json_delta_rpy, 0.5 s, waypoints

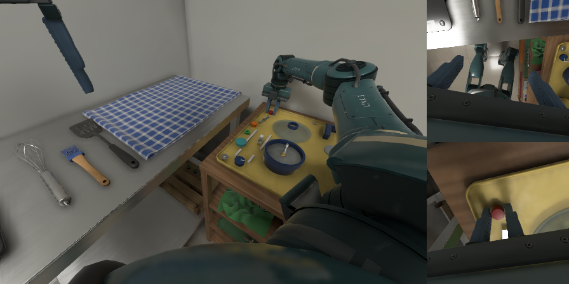R 470 -641 797, 0 0 -100, -95 -31 0, 23. L 351 33 1108, 0 0 -100, 0 -100 0, 110. Base. Head -35 42. Camera 98 -48 1182, 61 -43 -67, -57 -82 0

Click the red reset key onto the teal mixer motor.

{"right": {"position": {"x": -0.1, "y": 0.0, "z": 13.8}, "rotation": {"roll": 0.0, "pitch": -0.1, "yaw": -0.1}, "grip": 0.10}, "left": {"position": {"x": -0.2, "y": 0.2, "z": 0.3}}, "base": {"forward": -0.2, "left": -0.1, "turn_left": 0.0}}
